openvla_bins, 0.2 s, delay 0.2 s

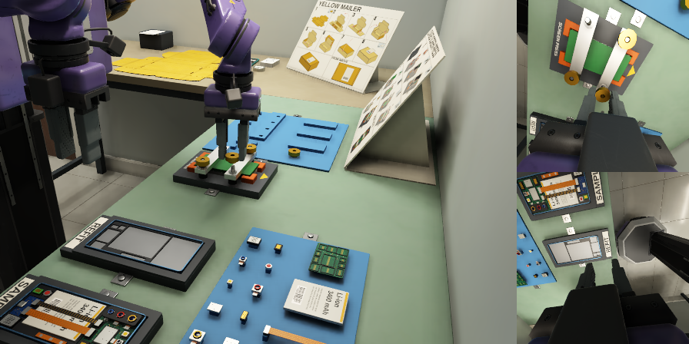R -254 -31 592, -4 89 46, -95 -18 27, 33. L -49 -38 794, -4 89 46, 99 9 -9, 27. Base. Camera 411, 4 -89 -46

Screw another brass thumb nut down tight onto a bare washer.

128 128 128 128 128 128 90 128 132 130 128 128 128 0 128 128 128
